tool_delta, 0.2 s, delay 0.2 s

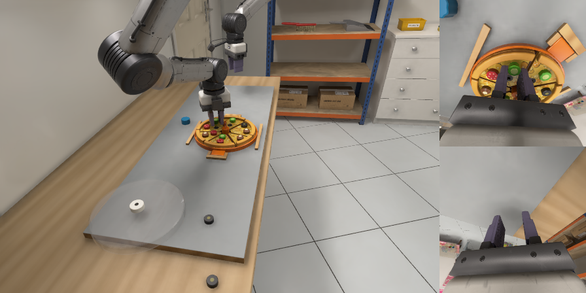R 45 368 1174, 0 100 0, -41 0 91, 35. L -40 443 851, 0 100 0, 97 0 23, 21. Base. Camera 495, -3 54 84, 100 6 0

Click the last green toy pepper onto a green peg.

R500500500 L500500511500500500491 B500500500
